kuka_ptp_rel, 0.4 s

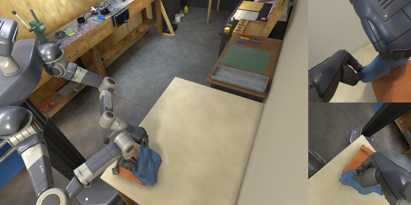R joints 53 73 -92 92 81 -93 -120, 451 -260 975, 44 -16 -88, -83 31 -47, 2, tips 20 33 125, 22 51 126, 4 48 126, -12 47 122, -27 49 109. L joints 2 45 -79 87 -6 -67 66, 500 -134 974, 32 -12 -94, -88 33 -34, 2, tips 8 -34 124, 21 -48 125, 4 -53 128, -12 -47 122, -28 -49 109. Torso joints 680. Base. Camera 625 -623 1859, -5 66 -75, 99 -4 -10

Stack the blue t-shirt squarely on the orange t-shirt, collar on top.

R: PTP_REL {A1 1.92, A2 -2.26, A3 -2.36, A4 4.51, A5 -2.37, A6 1.05, A7 3.06}
R: GRIP(0.0)
L: PTP_REL {A1 3.90, A2 -5.15, A3 -4.02, A4 3.89, A5 -6.79, A6 0.03, A7 1.87}
L: GRIP(0.0)
